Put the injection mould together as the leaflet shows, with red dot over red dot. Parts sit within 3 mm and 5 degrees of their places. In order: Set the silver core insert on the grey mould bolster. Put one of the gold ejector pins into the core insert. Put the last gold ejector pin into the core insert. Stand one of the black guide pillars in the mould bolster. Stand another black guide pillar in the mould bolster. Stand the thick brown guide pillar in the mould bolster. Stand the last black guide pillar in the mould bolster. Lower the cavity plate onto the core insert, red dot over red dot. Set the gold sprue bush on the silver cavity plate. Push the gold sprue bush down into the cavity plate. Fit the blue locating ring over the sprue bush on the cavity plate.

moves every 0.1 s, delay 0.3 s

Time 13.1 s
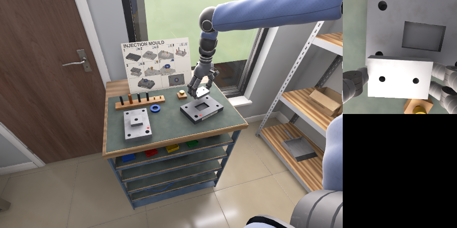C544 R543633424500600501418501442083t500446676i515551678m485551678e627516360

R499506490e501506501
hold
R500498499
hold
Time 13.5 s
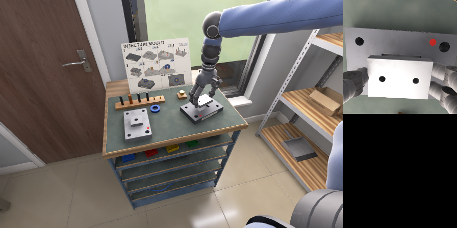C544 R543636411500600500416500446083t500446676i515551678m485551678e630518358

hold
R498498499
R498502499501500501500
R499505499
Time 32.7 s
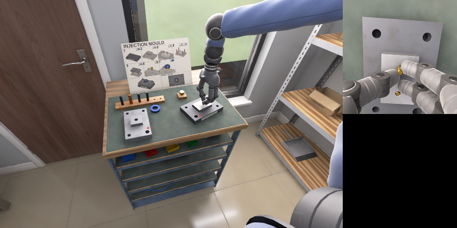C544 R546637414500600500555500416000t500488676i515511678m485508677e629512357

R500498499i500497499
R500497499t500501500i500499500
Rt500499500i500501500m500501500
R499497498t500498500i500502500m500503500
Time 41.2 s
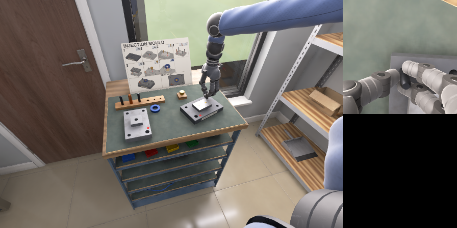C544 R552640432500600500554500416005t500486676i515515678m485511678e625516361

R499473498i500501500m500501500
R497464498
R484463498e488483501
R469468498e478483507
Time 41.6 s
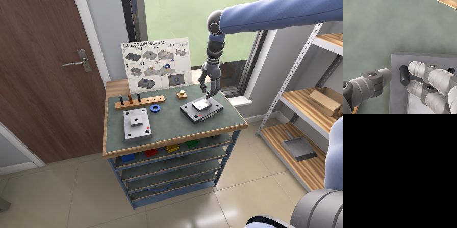C544 R552635432500600500554500416022t500477677i515522678m485522678e626514359

R454477497e469487513
R447486497e463492517
R443492496e460495518
R443495496e459497518
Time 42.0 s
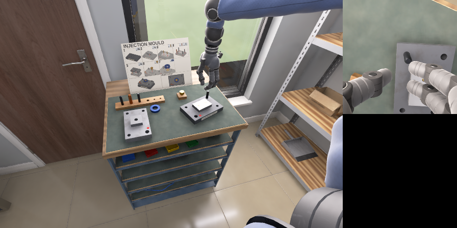C544 R543622432500600500554500416022t500477677i515522678m485522678e618507361

R443497496e458498517
R442499496e457501517
R441501495e456502516
R442502496e455502514
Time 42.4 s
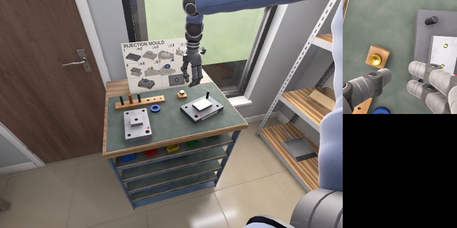C544 R520619431501600500554499416022t500477677i515522678m485522678e601504368

R442502496
R443502496
R443503495
R443504496
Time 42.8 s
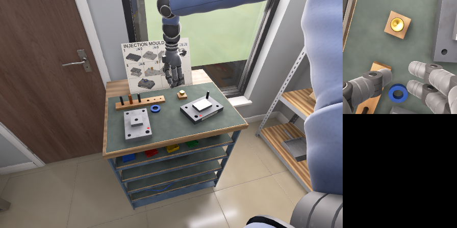C544 R496620430501600499554499416022t500477677i515522678m485522678e582504374

R445506496
R448507496e453509506
R457509496e460509504
R467510497
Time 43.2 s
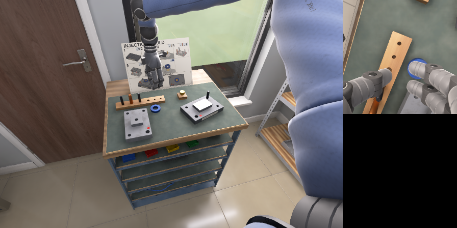C544 R473622429501600499554499416022t500477677i515522678m485522678e562507378

R482510498
R493508499
R499505498
hold
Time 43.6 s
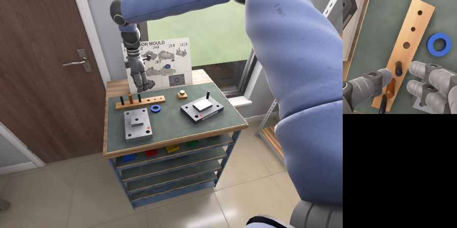C544 R456627428501600499554499416022t500477677i515522678m485522678e549510379

hold
hold
R499504499501499500500t500506500i500495500m500495500
R500511499
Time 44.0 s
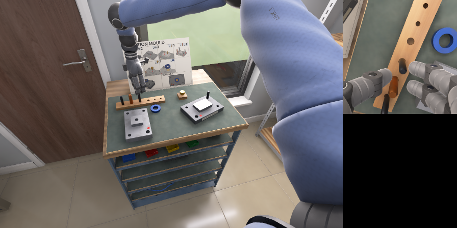C544 R456629428500600500554500416022t500477677i515522678m485522678e549511379

R500520499t500506500i500495500
R499524499t500506500i500495500m500495500
R499521499t500505500i500495500m500495500
R500513499500500500500t500506500i500495500m500495500
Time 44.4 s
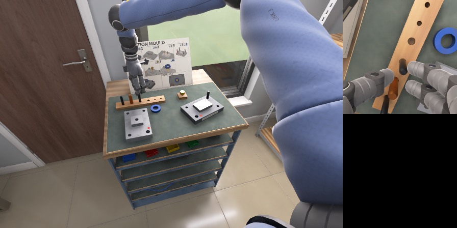C544 R456632428500600500555500416013t500482677i515518678m485518678e549513380

R500504499t500506500i500495500m500495500
Ri500495500m500495500
Rt500500499i500494500m500495500
Rt500503498i500498499m500498499
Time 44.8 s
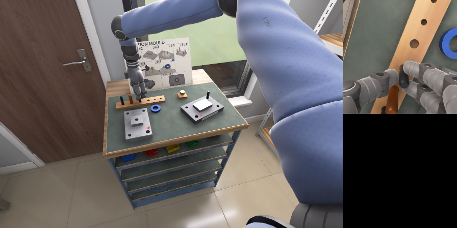C544 R456640428500600500555500416002t500488677i515513678m485513678e548517381

Rt500505498i500498498
hold
hold
Rt500503499
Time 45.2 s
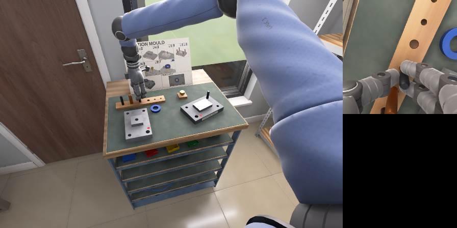C544 R456640428500600500555500416000t500489677i515510679m485510678e548518381

hold
R499497498
R499492498
R501485499
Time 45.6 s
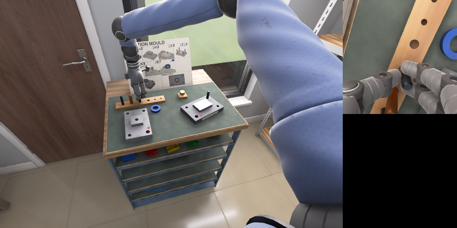C544 R456640428500600500555500416000t500491677i515511678m485512678e548517381

R509478498
R520475496e519485496
R536477494e534485495
R549482493e545489495
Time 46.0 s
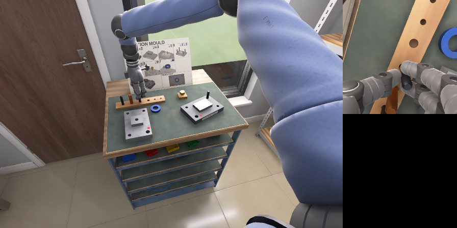C544 R456637428500600500555500416000t500491677i515511678m485512678e550515380

R556487492e552493494
R557489492e552495492
R557492492e551496490
R556493492
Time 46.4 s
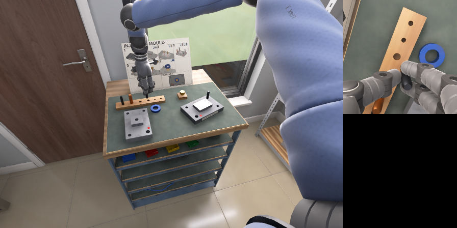C544 R473629426500600501555501416000t500491677i515511678m485512678e569508378

R557494491
R557495491
R558495492e549502484
R557496492e547502482
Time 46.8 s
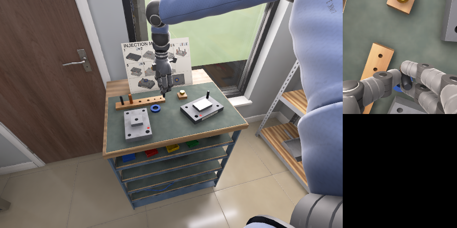C544 R496626423500600501555501416000t500491677i515511678m485512678e592507373

R557497491e548504480
R557498491e547507479
R558498492e545508478
R558500492e544510477
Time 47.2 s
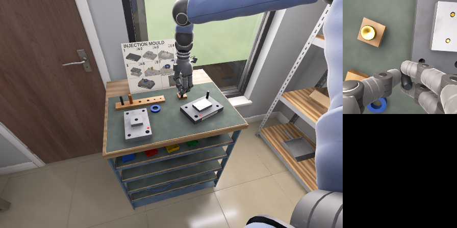C544 R520625420500600500555501416000t500491677i515511678m485512678e613507364

R557502492e543512476
R554505491e539514477
R545509493e532515481
R534513495e523515487
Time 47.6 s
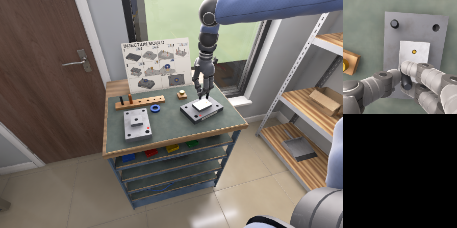C544 R545625417500600500555500416000t500491677i515511678m485512678e632511354

R519513497e512511494
R508510498
R501505498
hold
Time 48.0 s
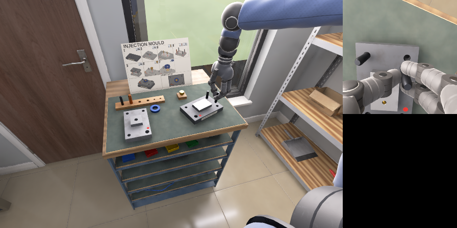C544 R562630415500600500555500416000t500491677i515511678m485512678e643516347

hold
hold
R498502500
R497506500
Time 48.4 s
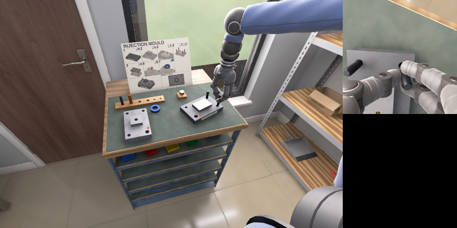C544 R563633414500600500555500416000t500491677i515511678m485512678e643517347

R498510500
R499511500
R499511500500500500500
R499508500
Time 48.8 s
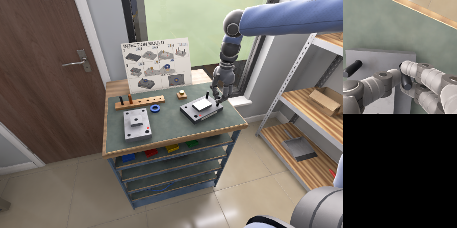C544 R563635415500600500555500416000t500491677i515511678m485512678e642518348

R499504500
hold
hold
hold
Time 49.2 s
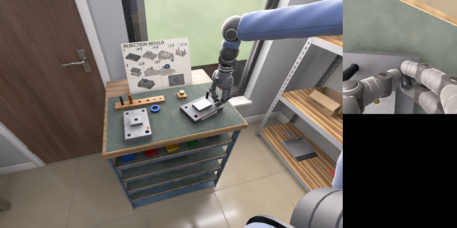C544 R563640415500600500555499416000t500491677i515511678m485512678e642520350

Rt500501499i500500499m500499499
Rt500493500i500506501m500505500
R499497499t500485500i500513501m500512500
R499496498t500483500i500514501m500513500
R500491498i500512500m500511500
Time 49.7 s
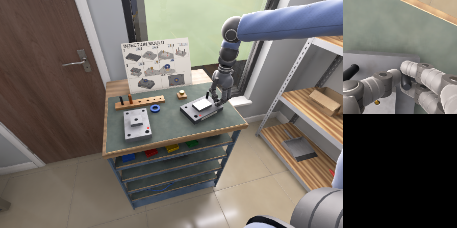C544 R563640415500600500555500416000t500491676i515511677m485512678e642520350

R500485499t500494500i500506500m500505500
R499473499i500502500e499490497
R496465499e497485497
R485464499
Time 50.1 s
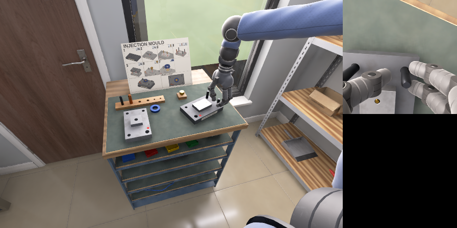C544 R563638415500600500555500416029t500474676i515525678m485525678e642519349

R471469501
R457476502
R448483504e461484522
R443489503e457486524
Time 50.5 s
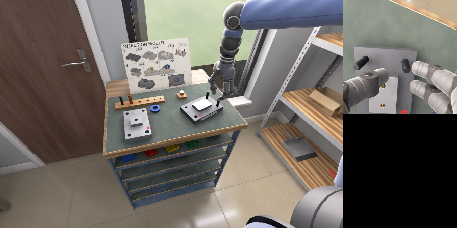C544 R559625416500600500555500416031t500473677i515526678m485526678e638512350

R442491503e456490524
R444494502e456493523
R444496503e456494521
R443496503
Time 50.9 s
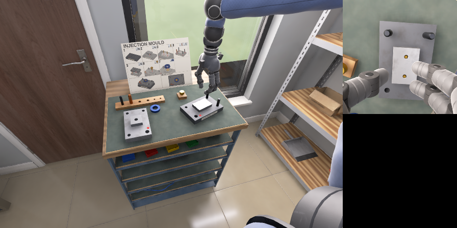C544 R538619417501600500555499416031t500473677i515526678m485526678e621505359

R443498503
R443498503
R443499503e452501517
R442499503e450500515
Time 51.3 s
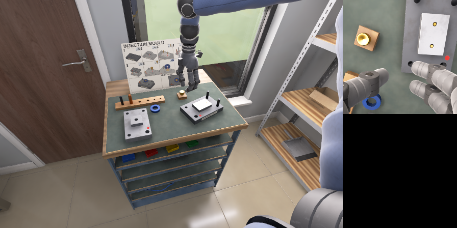C544 R514618419501600499555499416031t500473677i515526678m485526678e602503367

R443501502e450502513
R443502502
R443501503
R444502503
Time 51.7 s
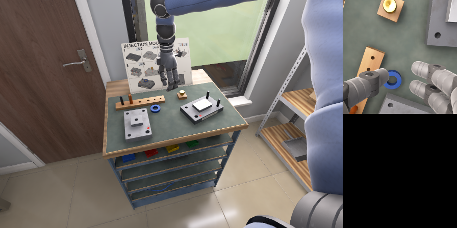C544 R494618421501600499555499416031t500473677i515526678m485526678e586502372

R444504503
R445507502e447510505
R447509502e448510503
R456512502
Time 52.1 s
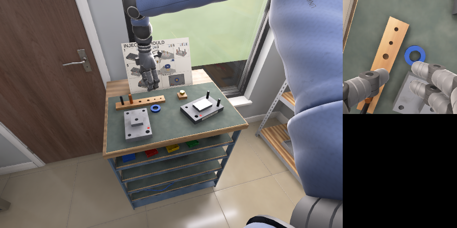C544 R467619423501600499555499416031t500473677i515526678m485526678e559505377

R466515501
R482515500
R494511499
R500505499
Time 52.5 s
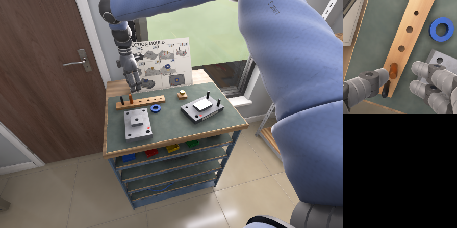C544 R447624425501600499555499416031t500473677i515526678m485526678e540509378

hold
hold
R499504498t500504500i500495500m500495500
R499511499500501500500t500505500i500494500
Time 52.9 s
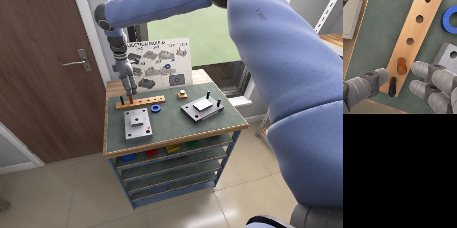C544 R444629425500600500555500416031t500473677i515526678m485526678e539511379

R499520499t500505500m500495500
R499524499t500505500i500494500m500495500
R500522498t500505500i500494500m500495500
R500512498t500505500i500494500m500495500
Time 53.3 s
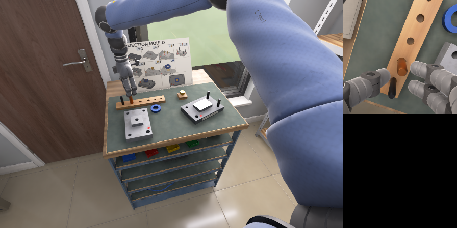C544 R444632425500600500554500416023t500476677i515522678m485522678e539514380

R500505498t500505500i500494500m500494500
Rt500505500i500494500m500495500
Rt500505500i500494500m500494500
Rt500501499i500498499m500498499
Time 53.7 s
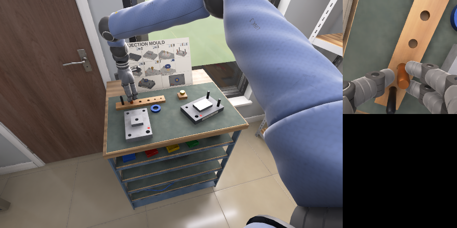C544 R444640425500600500554499416011t500482677i515516678m485517678e538518381

Rt500504498i500497498m500496498
Rt500508496i500494497m500494497
Rt500509496i500494497
R499497498i500494498m500493498
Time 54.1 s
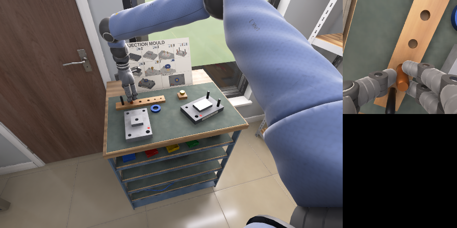C544 R444640425500600500554500416006t500484677i515512679m485514679e538518381

R499492498i500494498m500493497
R501485498
R507478496
R517475493e517485497
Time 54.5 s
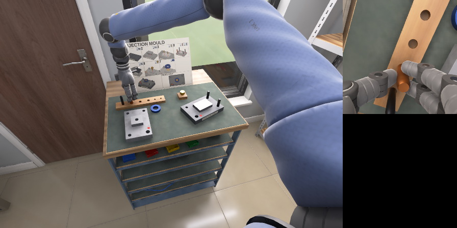C544 R444640425500600500554500416004t500486676i515511678m485513678e538518381

R532477488e533483497
R544482484
R551488481
R552492481
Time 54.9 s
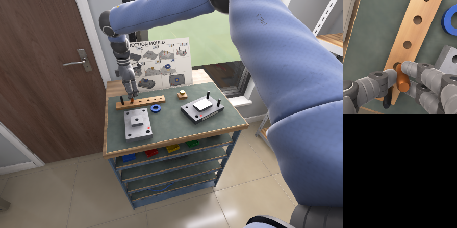C544 R449632423500600500554500416004t500485676i515511678m485513678e548511379

R554494481
R553495480e552497492
R554497480e552497490
R552497480e550499489
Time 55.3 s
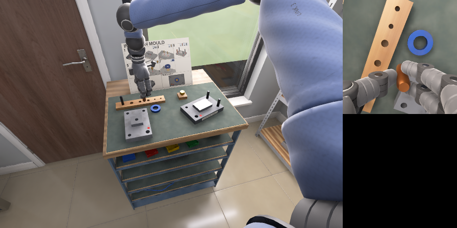C544 R470628416500600500554501416004t500485676i515511678m485513678e570508377

R552498480e550501487
R553499481
R553499481
R553500480
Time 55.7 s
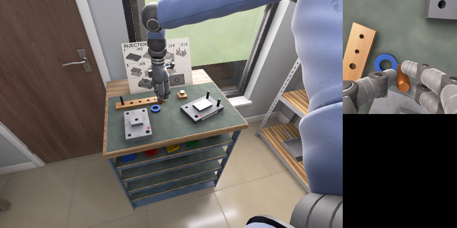C544 R492627408499600500554500416004t500486676i515511678m485513678e593507372

R551501481e549507480
R549503482e546508479
R542504484e539510482
R532507487e530511486
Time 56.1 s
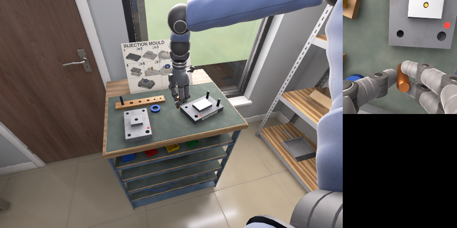C544 R515627400499600500554500416004t500486676i515511678m485513678e615509364

R519508492
R508508496
R501504498
hold
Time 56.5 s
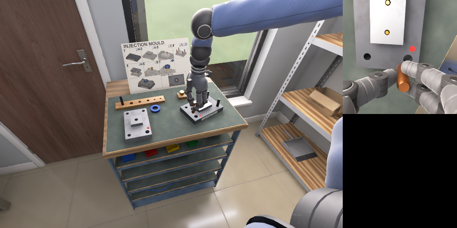C544 R531630394500600500554500416004t500486676i515511678m485513678e628512358

hold
hold
R501502498
R501506499
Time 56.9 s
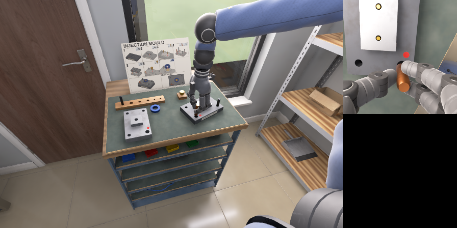C544 R532632394500600499554500416004t500486676i515511678m485513678e628513358

R500511499
R499512500
R499511499
R499508499
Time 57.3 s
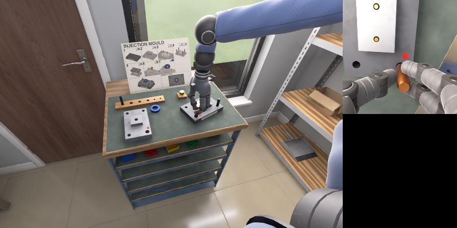C544 R532635394500600499554500416004t500486676i515511678m485513678e628515359

R499504499
hold
hold
Rt500506498i500496498m500495498
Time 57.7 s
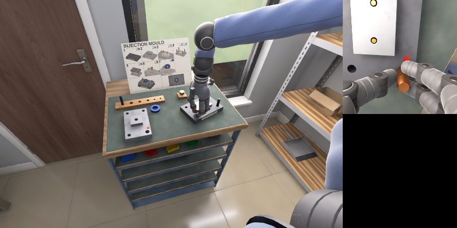C544 R532640394500600499554499416004t500486676i515511678m485513678e627517360

Rt500502499i500499499m500498499
R499497499t500499500i500501500m500501500
R499496499t500498500i500502500m500502500
R499492499t500497500i500503500m500503500
R499485499t500496500i500504500m500504500
R499474499t500494500i500509500m500507500e502488494
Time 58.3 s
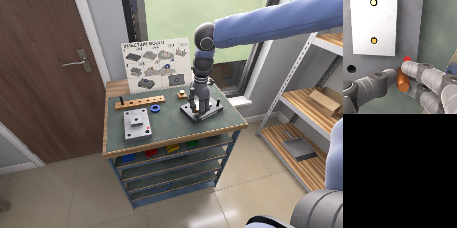C544 R532639394500600499554499416007t500484676i515512678m485514678e628517360

R497465499m500505500e501483493
R487463502i500505500e491482499
R474468505e479483507
R460478510e465485515
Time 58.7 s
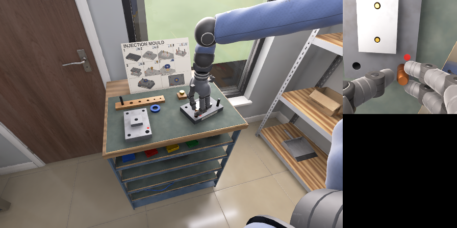C544 R532632394500600500554500416018t500479676i515519678m485520678e628512357

R451485513e455488520
R446491514e451491521
R445493514500499500500
R446496513
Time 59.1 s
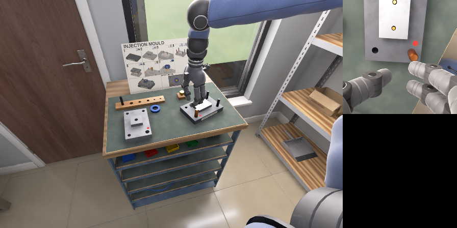C544 R520621398500600500554500416022t500477676i515522678m485522678e614505363

R446498513
R446500513e450502516
R445500513e449501514
R445501513e448502512
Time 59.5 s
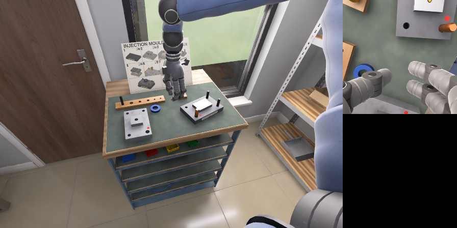C544 R501619403501600499555498416022t500477676i515522678m485522678e598502369

R446501514
R447503513
R446503513
R446504513
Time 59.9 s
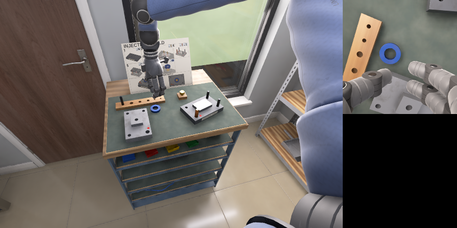C544 R475620410501600499555498416022t500477676i515522678m485522678e570503376

R447504514e445509502
R448505513e446510500
R452507512e449513499
R460509509e457514499
